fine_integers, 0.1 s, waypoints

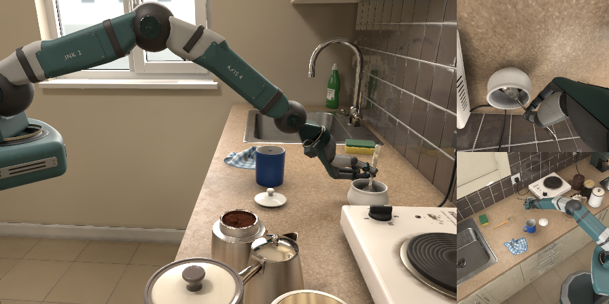R 702 -493 79, 54 -83 -13, 35 36 -87, 0, tips 16 40 124, 17 52 124, 6 45 63. Camera -65 -890 412, 60 73 -33, 77 -64 -1
70233,-49290,7859,-624,19540,-14736,0,1569,3966,12369,1670,5214,12408,647,4527,6299

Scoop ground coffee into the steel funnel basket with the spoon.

70271,-49221,7855,-1071,19596,-14832,0,1622,5059,11974,1857,4347,12060,645,4523,6280
